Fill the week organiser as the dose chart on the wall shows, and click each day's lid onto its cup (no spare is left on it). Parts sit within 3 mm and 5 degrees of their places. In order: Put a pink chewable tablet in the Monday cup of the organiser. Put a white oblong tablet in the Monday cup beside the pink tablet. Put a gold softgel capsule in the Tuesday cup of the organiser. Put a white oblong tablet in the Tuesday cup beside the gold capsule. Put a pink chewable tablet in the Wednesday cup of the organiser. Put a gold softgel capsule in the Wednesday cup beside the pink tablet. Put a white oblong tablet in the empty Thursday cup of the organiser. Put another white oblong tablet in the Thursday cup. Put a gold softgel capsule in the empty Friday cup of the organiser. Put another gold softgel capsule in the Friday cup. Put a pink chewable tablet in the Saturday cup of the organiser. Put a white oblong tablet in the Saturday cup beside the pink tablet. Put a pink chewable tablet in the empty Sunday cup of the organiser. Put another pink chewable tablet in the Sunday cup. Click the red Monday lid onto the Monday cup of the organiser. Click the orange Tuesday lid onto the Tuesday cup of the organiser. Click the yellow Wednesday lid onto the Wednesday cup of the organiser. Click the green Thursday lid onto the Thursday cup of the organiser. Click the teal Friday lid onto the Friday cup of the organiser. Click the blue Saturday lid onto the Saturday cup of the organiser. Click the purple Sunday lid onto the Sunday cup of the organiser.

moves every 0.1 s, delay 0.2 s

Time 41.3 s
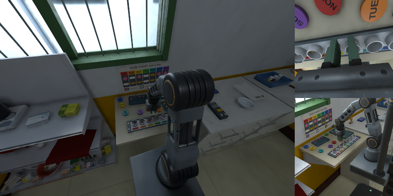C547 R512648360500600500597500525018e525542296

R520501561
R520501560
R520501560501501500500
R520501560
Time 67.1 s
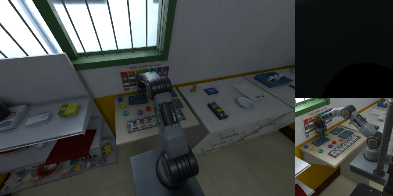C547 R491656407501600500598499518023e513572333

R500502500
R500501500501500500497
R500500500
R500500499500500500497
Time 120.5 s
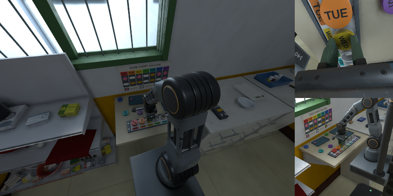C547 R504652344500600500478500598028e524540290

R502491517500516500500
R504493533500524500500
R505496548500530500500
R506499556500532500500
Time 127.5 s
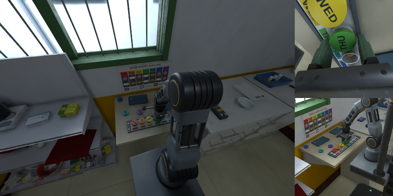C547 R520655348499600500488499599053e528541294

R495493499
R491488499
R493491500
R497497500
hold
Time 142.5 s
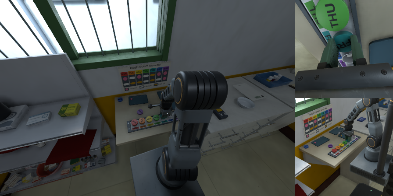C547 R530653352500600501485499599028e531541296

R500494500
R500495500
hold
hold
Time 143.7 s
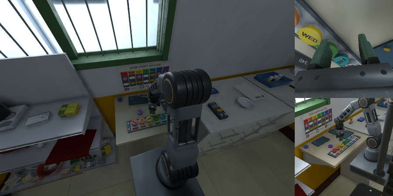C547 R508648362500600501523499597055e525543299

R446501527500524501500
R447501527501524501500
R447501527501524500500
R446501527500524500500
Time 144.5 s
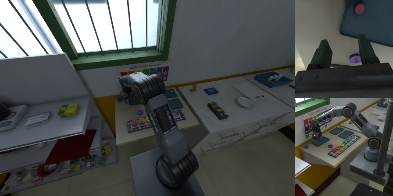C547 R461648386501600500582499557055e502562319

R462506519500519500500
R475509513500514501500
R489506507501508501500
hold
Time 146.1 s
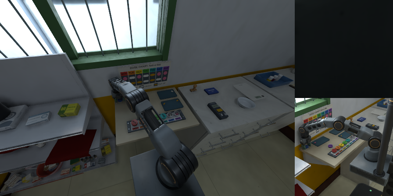C547 R440660396500600501597500525052e488589330

R500500500500500500490
R501500500500500500490
R501500500500500500490
hold
hold
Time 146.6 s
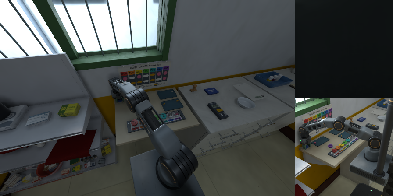C547 R440660396500600501597500525045e488589330

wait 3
R500489500
R501478499500499500500
R511473495500495500500
R524476491500491500500
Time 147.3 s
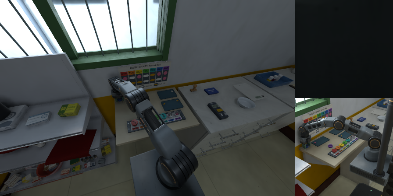C547 R440657396500600501597500525045e488588330

R539484486500486500500
R550493480499482500500
R554498478499480500500
R555499478500480500500
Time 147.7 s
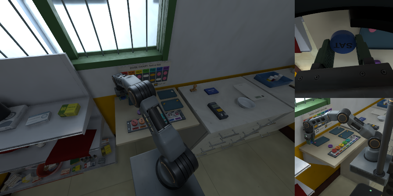C547 R453649391500600501591500541045e495573325

R555500478500481499500
R555500478499481499500
R556500478499480500500
R556500479500480500500
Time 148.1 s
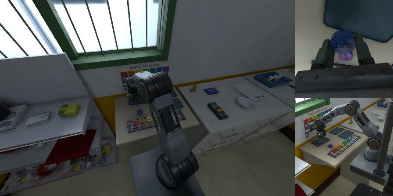C547 R477649382500600501575499566045e507557317

R555499479500481499500
R554499479499481499500
R555500479499481500500
R556500479500480500500
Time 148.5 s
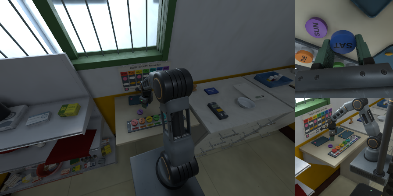C547 R501649372500600501552499585045e519548309

R555500478500480500500
R554500479500480499500
R555501480500480499500
R551503481500481499500
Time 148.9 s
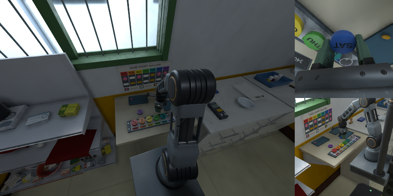C547 R525649362499600501525500597045e528543300

R537508486500485500500
R522511493499488500500
R509508498
R503503500500498499500
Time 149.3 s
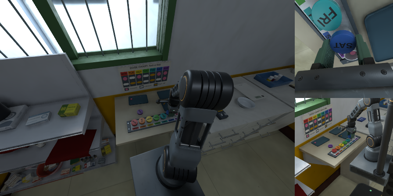C547 R544651355499600501499499600045e535542296

hold
hold
R499501501
R499502501
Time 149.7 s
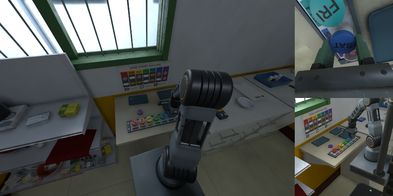C547 R546653354500600500495500600045e536542297

R500504500
R500504500
R500503500
hold
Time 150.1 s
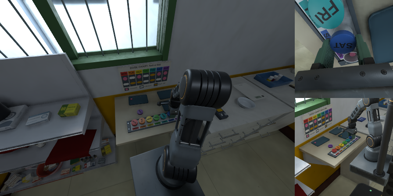C547 R545654355500600500496500600045e536543298

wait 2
R500501500
R500503500500500500510
R500502500500500500508
hold
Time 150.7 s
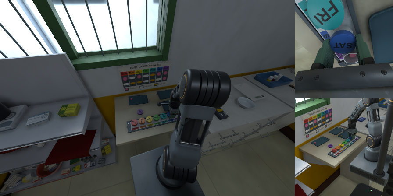C547 R545655355500600500496500600045e536543299

R500500500
hold
hold
R499499500
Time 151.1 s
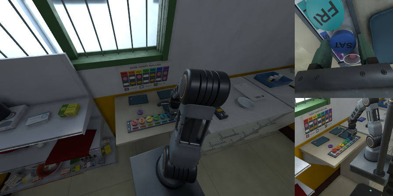C547 R545655355500600500496500600053e536543299

R496493500
R494487500
R496490500
hold
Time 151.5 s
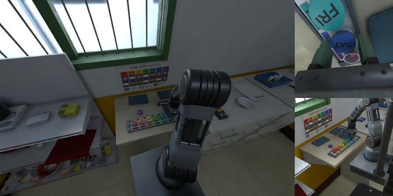C547 R544653355500600500495500600053e536543298

R500500500
R500500500500500500475
hold
hold
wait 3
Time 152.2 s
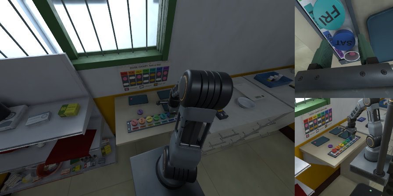C547 R543652355500600500495500600053e535542296

hold
hold
hold
hold
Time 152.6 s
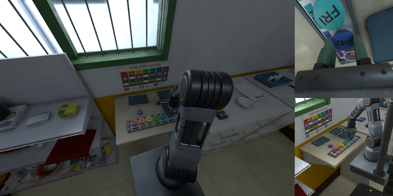C547 R544652355500600500495500600033e535542296

hold
R500504500
R500508500
R500512500
R500516500
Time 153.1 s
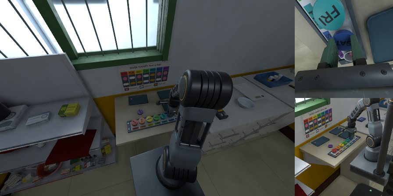C547 R544652355500600500496500600028e535542297

R500517500
R500514500
R500505500
R500496500
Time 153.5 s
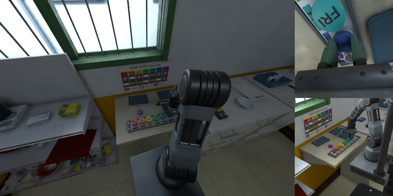C546 R544653355500600501496499600028e535542299

R500494500
hold
hold
hold
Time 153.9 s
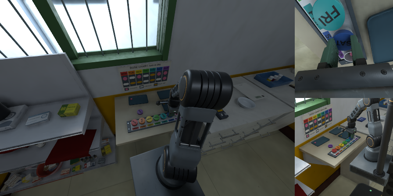C547 R544652355500600500495500600028e535542296

R492494502500500500527
R481490504
R465492506500499500500
R452497508
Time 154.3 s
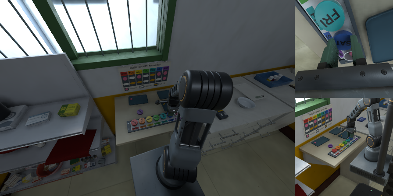C547 R541650355500600500496500600028e534542295

R446500509500499500500
R444501509
R443500509
R443500510500499501500
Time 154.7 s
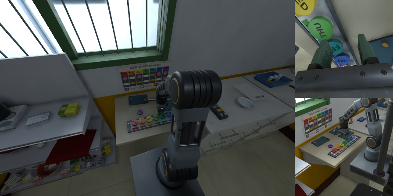C547 R520649359500600500494500600055e529542296

R444501510
R447503509500499500500
R459506507
R475508504500499501500
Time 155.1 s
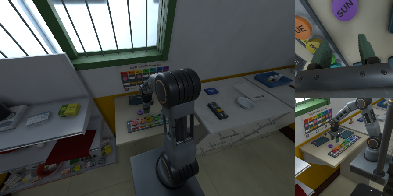C547 R496649363500600500493500600055e520545301

R489506502
hold
R499500500
hold
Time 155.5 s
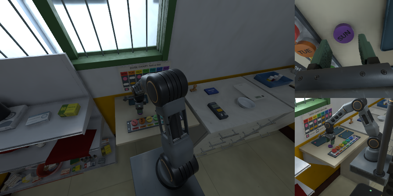C547 R486651364500600500492500600055e514548306

R500501500
R501509500
R501518500500501500500
R500520500
R500517500500500500460
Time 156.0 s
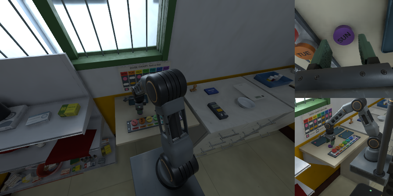C547 R486654364499600500492500600055e514548306

R500512500500500500460
R500507500500500500460
hold
R500501500500500500460
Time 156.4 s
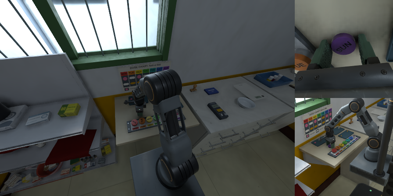C547 R486660365499600500493500600055e512551310

R500500500500500500490
R500500500500500500490
R500500500500500500490
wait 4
R500490500
R502479500
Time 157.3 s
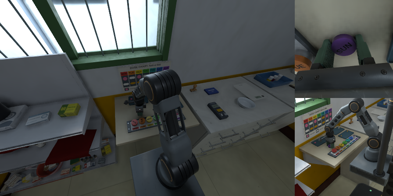C547 R486661364499600500493500600045e512551311

R510473499
R521474498
R537483497
R550493496
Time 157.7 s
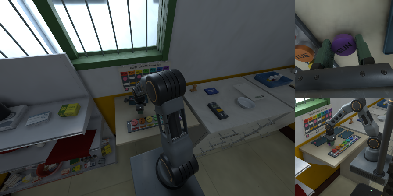C547 R488653364499600500493500600045e515548307

R556499495
R557500495
R558500494
R557500495
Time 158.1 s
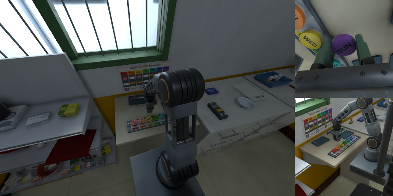C547 R507649362499600500493500600045e523544301

R558500495
R558500495
R556502495
R553504495500499500500
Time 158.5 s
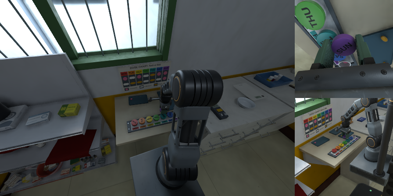C547 R533649360499600500493500600045e532542298

R539509497
R522512498
R508509500
R503503500
